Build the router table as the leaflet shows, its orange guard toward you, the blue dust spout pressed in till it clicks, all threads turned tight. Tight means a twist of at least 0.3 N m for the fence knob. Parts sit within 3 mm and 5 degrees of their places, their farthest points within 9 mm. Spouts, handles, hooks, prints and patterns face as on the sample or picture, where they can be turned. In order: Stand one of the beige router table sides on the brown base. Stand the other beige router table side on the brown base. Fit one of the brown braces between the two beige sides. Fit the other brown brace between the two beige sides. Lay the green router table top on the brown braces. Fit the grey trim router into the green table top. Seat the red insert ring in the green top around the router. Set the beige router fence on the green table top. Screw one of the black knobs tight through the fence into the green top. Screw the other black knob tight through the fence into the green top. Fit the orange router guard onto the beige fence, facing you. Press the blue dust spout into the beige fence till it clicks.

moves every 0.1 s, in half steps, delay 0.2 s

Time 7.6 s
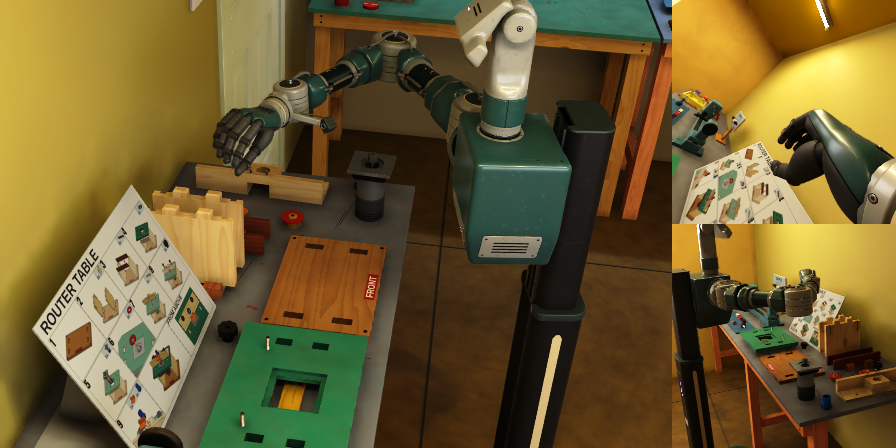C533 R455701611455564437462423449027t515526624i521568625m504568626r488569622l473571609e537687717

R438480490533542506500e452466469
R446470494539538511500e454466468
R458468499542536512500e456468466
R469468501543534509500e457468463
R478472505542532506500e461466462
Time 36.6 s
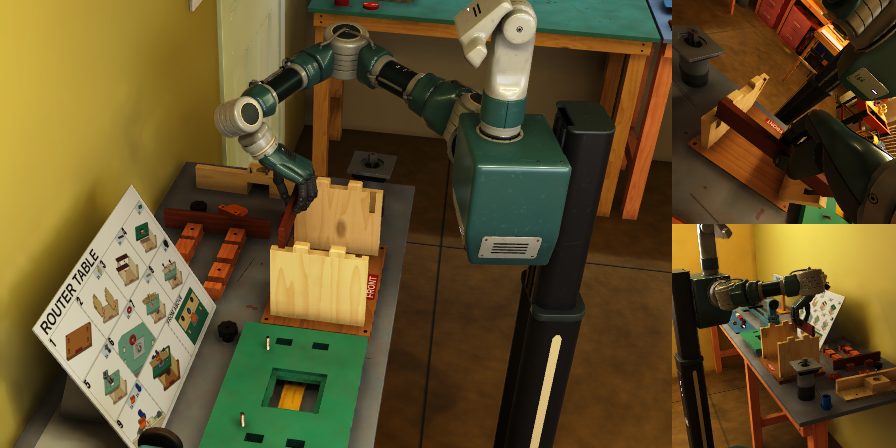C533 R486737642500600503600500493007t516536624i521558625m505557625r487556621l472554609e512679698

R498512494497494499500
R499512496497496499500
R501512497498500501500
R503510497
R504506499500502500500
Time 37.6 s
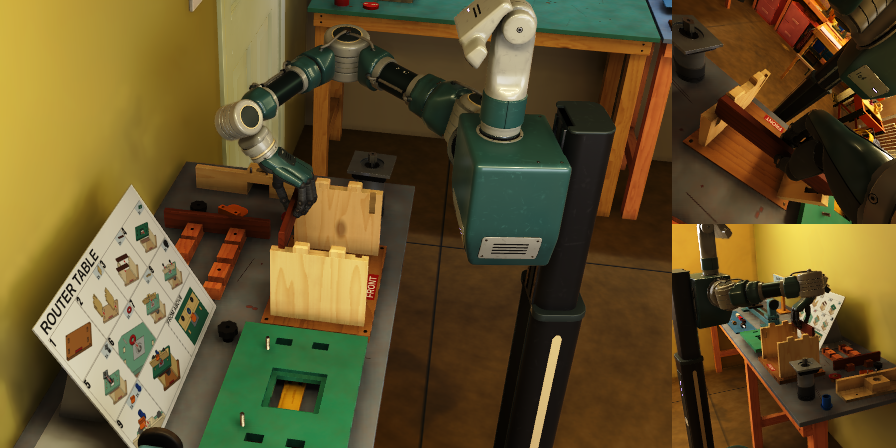C533 R485739641500600501600500493007t515536623i521558625m503558625r487557621l472554610e512680698

R503542495i498485494r500499500e494512495
R503542495
R503538497
R504532499
R503526501500500500500
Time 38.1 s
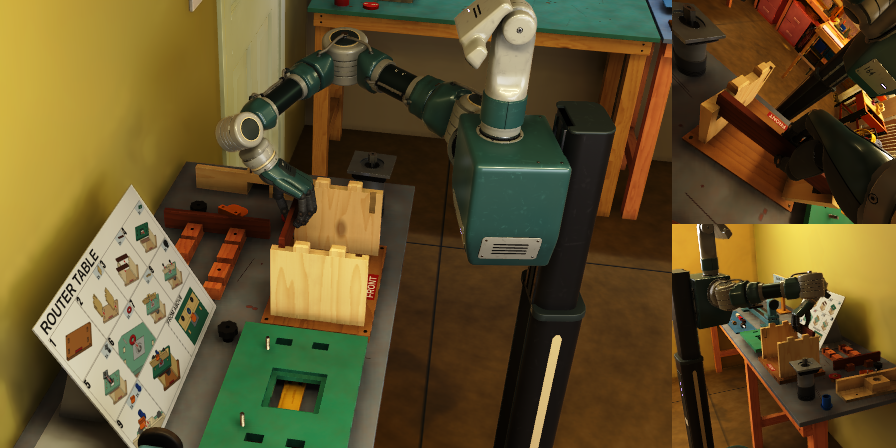C533 R486747641500600501600500494006t515536624i521558625m504557625r488556621l473554609e511683697

R504516499
R504510499
hold
hold
hold
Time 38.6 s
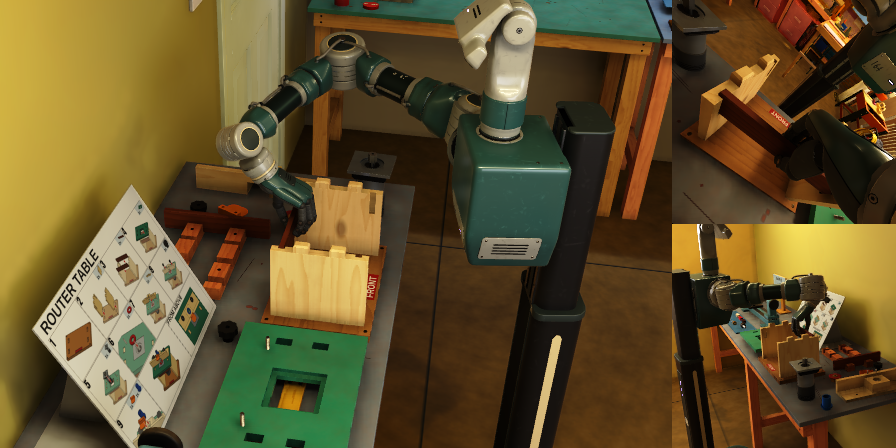C533 R486751641500600500600500494007t514536624i520558625m504557625r488556621l473554609e511684697

R503506495t503527488i500482493m500494498r500497499l499499500
R503510495497500499500t504531485i499480491m500493497
R503514495t504532485r500497499
R503518495m501493497
R503514497r500497499
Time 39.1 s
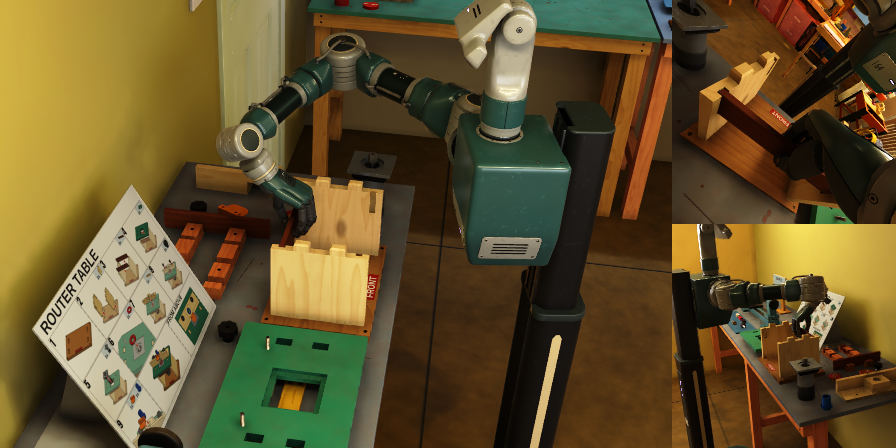C533 R485752641500600499600499494006t515537624i516557625m503557625r488556621l471554609e511685697

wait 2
R501506497t501517494i503489496m500496499r500498499
R501500497t499500500i499500500m499500500r501500500
R502498499500500500500t500499500i499501500m500501500r500501500l500501500
Rt500499500i499501500m500502500r500502500l500502500
Rt500499500i500502500m501502500r500503500l500503500
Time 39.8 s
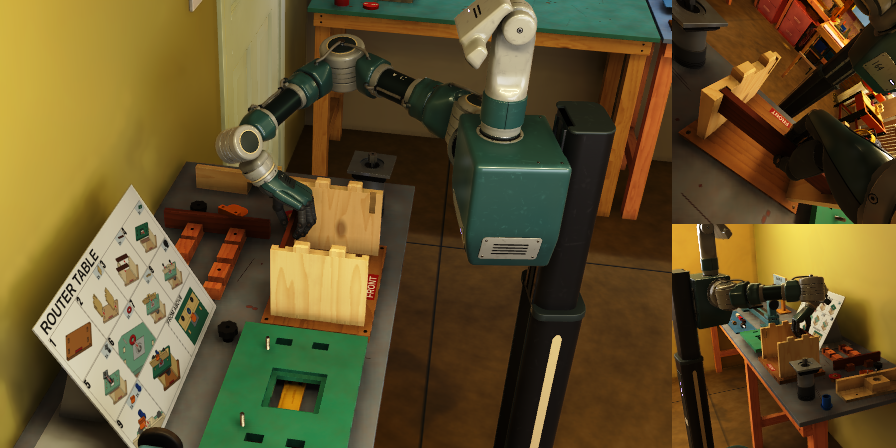C533 R486752641501600499600499495009t515534624i516559625m504558625r488556621l471554609e511685697

R501494497t500498500i499502500m500503500r500503500l500504500
R503472497t500494500i501505500m500506500r500507500l500508500
R500444500500502500500r500507501l501508500e508474506
R489414512500508500500i503504500l500508500e513462508
R473400527500518500500t500499500l500506500e516462510
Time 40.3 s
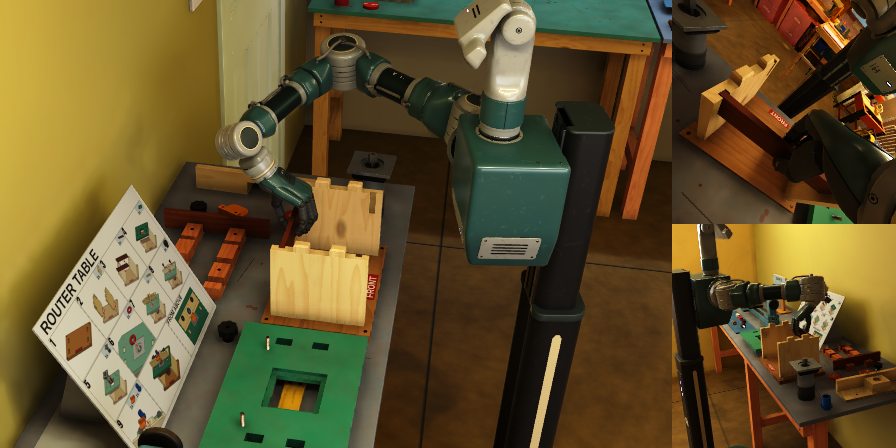C533 R485747641501600499600499494020t515529624i517563625m504564625r487563621l472562609e511683698

R451418551500540500500i503501500l500503500e523476518
R433450572502562499500e526492523
R422480584502574499500i502500500e521504521
R420500584502576499500e513512515
R421516582503576501500e507514510
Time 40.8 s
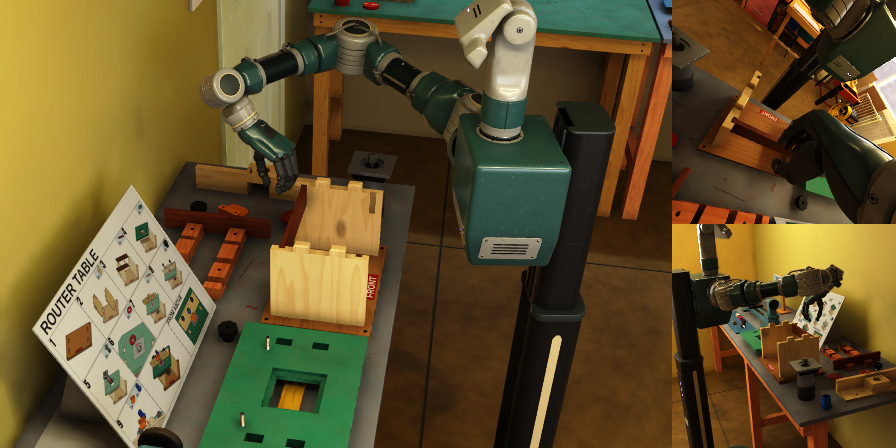C533 R472730656501600498590499456022t515528624i520565625m504565626r487565622l472568609e517678702

R422530579503576501500e499518504
R426546576501576502500e497528503
R430560570501576502500e499532503
R440576563503576501500e499538504
R448588554503576501500e504542507
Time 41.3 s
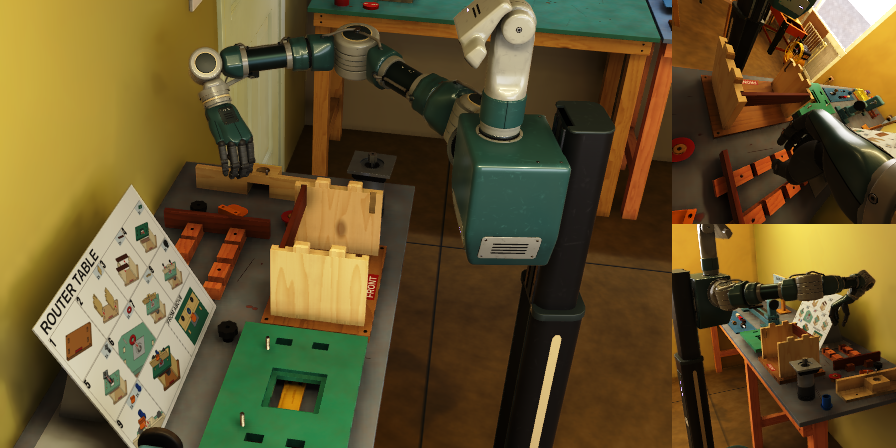C533 R452739676500600498543498410022t515528624i521565625m504565626r487565622l472568609e518683704

R460602540503572501500e509544510
R473606527501564502500e512544511
R485594513501544502500e508542506
R495574506501524502500e502532499
R501542497
